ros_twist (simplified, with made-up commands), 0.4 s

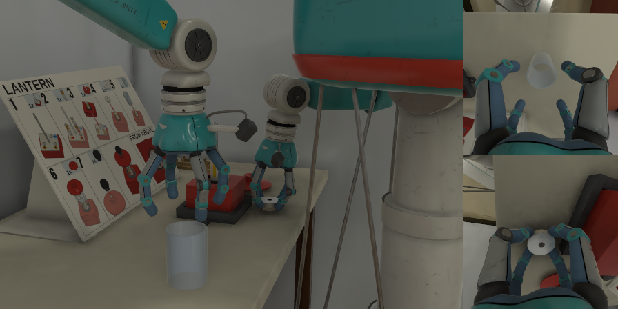R 330 -81 20, 10 7 -99, 98 -20 9, 37, tips 0 -24 123, 25 0 123, 0 26 123, -25 0 123. L 252 238 119, 0 -1 -100, -92 40 0, 84, tips 0 49 124, 49 0 124, 0 -48 123, -48 0 123. Base. Camera -231 739 357, 61 -76 -24, -78 -63 0

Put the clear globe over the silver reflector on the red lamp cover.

right_twist: {linear: {x: 0.050, y: -0.043, z: 0.146}, angular: {x: 0.00, y: 0.00, z: 0.00}}
right_gripper: {position: 0.022}
right_thumb: {thumb_x: 0.000, thumb_y: 0.000, thumb_z: 0.000}
right_index: {index_x: 0.000, index_y: 0.000, index_z: 0.000}
right_middle: {middle_x: 0.000, middle_y: 0.000, middle_z: 0.000}
right_ring: {ring_x: 0.000, ring_y: 0.000, ring_z: 0.000}
left_twist: {linear: {x: 0.000, y: 0.000, z: 0.000}, angular: {x: 0.00, y: 0.00, z: 0.00}}
left_gripper: {position: 0.084}
left_thumb: {thumb_x: 0.000, thumb_y: 0.000, thumb_z: 0.000}
left_index: {index_x: 0.000, index_y: 0.000, index_z: 0.000}
left_middle: {middle_x: 0.000, middle_y: 0.000, middle_z: 0.000}
left_ring: {ring_x: 0.000, ring_y: 0.000, ring_z: 0.000}
cmd_vel: {linear: {x: 0.000, y: 0.000}, angular: {z: 0.000}}
